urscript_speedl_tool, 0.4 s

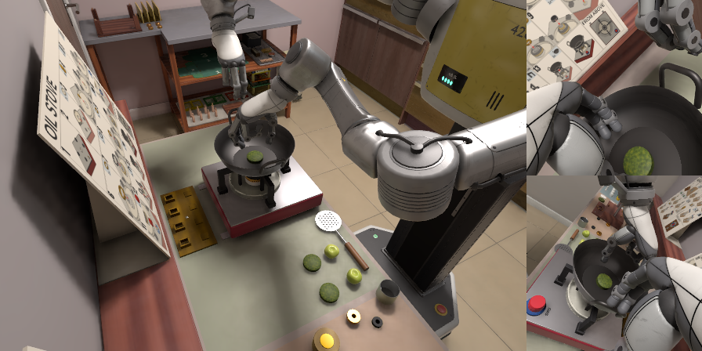R -69 431 797, 0 100 0, 26 0 -97, 55, tips 13 15 134, 26 86 135, 7 86 135, -11 43 71. L -16 489 638, 0 100 0, 98 0 18, 52, tips 13 -16 134, 26 -85 135, 7 -85 135, -11 -44 69. Base. Camera 699, 1 69 72, 100 -1 0

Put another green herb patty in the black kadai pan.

speedl(in_tool([-0.001, 0.001, 0.001, 0.00, 0.00, 0.00]), a=5) # right
rq_move(121) # right
set_thumb([0.000, 0.000, 0.000]) # right
set_index([0.000, 0.000, 0.000]) # right
set_middle([0.000, 0.000, 0.000]) # right
set_ring([0.000, 0.000, 0.000]) # right
speedl(in_tool([-0.155, 0.064, -0.108, 0.01, 0.01, 0.32]), a=5) # left
rq_move(120) # left
set_thumb([0.000, 0.000, 0.000]) # left
set_index([0.000, 0.000, 0.000]) # left
set_middle([0.000, 0.000, 0.000]) # left
set_ring([0.000, 0.000, 0.003]) # left
set_base([0.000, 0.000, 0.000])
